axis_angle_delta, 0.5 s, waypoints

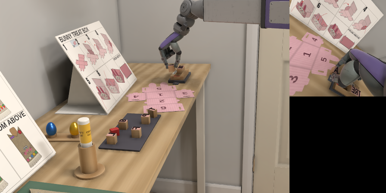R 786 -215 87, -14 -3 -99, 96 24 -15, 3, tips 15 30 122, 16 64 122, 7 33 70, -8 28 65, -17 31 56. Base. Camera 109 986 418, 53 -79 -31, -84 -54 -6

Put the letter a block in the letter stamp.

position: 1.8 -9.1 -1.1; rotation: -0.40 0.82 0.40 1.8; gripper: 0.0; thumb: 0.1 1.1 -0.3; index: 0.1 -1.1 -0.3; middle: 0.0 0.0 0.1; ring: 0.0 0.0 -0.2; little: 0.1 -0.1 0.3
base: 0.0 0.0 0.0
